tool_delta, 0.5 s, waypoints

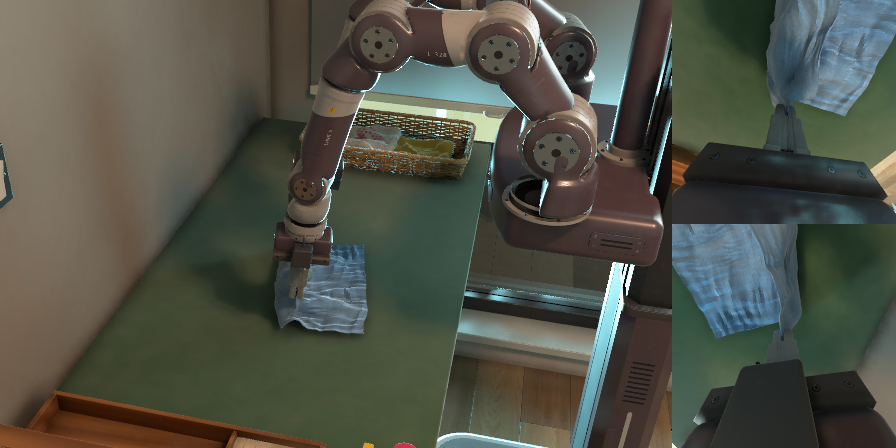R -40 865 1436, -20 98 0, -98 -20 -2, 2. L -51 868 1180, -11 99 3, 99 11 1, 3. Base. Camera 1744, 1 53 85, 100 -2 0

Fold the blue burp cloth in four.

R502460512486500504498 L497542515514504504497 B500500500
